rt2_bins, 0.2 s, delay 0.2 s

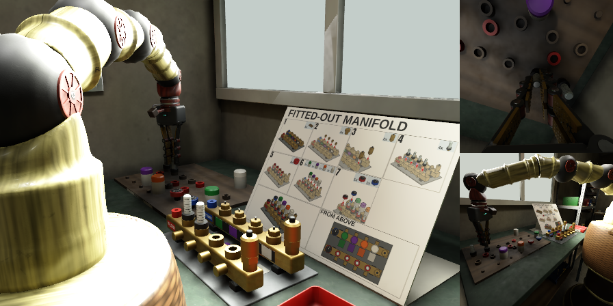R 359 783 918, 0 0 -100, -60 80 0, 12. Base. Camera 104 -442 1215, 34 91 -22, 93 -36 -3

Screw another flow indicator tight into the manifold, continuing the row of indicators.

0 128 126 139 128 128 128 241 128 128 128
